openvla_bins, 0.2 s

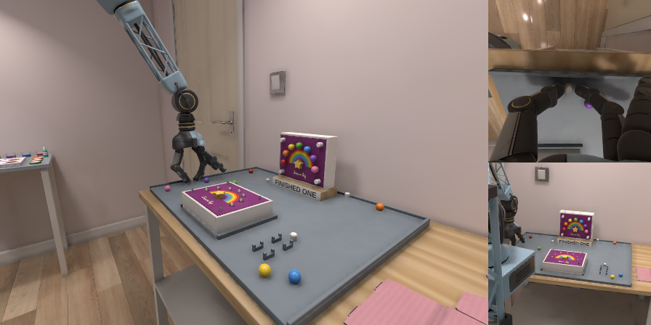R -201 53 881, 3 97 23, 81 -16 56, 18, tips 0 -22 175, 30 122 160, 0 20 178, -30 123 158. Camera 280, -1 -98 -22

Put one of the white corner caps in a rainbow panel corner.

128 128 128 128 128 128 21 128 131 127 128 125 130 128 125 127 128 123 132
